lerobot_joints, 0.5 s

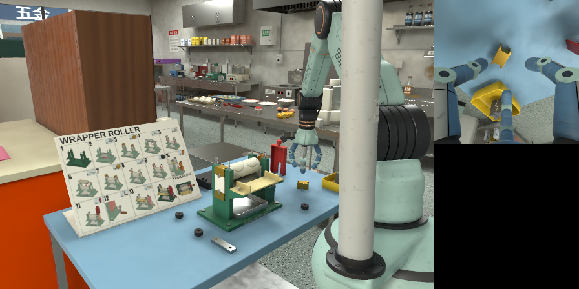R joints 38 39 100 5 38 17, 398 -322 85, -1 1 -100, 51 -86 -1, 62, tips 0 -39 147, 34 19 146, -33 20 147. Torso joints 310. Base. Camera -286 672 501, 74 -61 -27, -64 -77 0
{"j1.pos": 38.2, "j2.pos": 38.9, "j3.pos": 99.5, "j4.pos": 5.1, "j5.pos": 38.3, "j6.pos": 17.0, "grip.pos": 44, "thumb_x.pos": 0.0, "thumb_y.pos": -38.9, "thumb_z.pos": 146.8, "index_x.pos": 34.2, "index_y.pos": 19.1, "index_z.pos": 146.3, "middle_x.pos": -33.5, "middle_y.pos": 19.6, "middle_z.pos": 146.5, "t1.pos": 310.4, "forward.pos": 0.0, "left.pos": 0.0, "turn_left.pos": 0.0}

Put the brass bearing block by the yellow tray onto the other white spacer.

{"j1.pos": 37.7, "j2.pos": 42.0, "j3.pos": 99.9, "j4.pos": 4.9, "j5.pos": 34.2, "j6.pos": 16.5, "grip.pos": 44, "thumb_x.pos": 0.0, "thumb_y.pos": -39.0, "thumb_z.pos": 146.8, "index_x.pos": 34.4, "index_y.pos": 19.1, "index_z.pos": 146.3, "middle_x.pos": -33.6, "middle_y.pos": 19.8, "middle_z.pos": 146.5, "t1.pos": 310.5, "forward.pos": -0.1, "left.pos": 0.1, "turn_left.pos": 0.0}
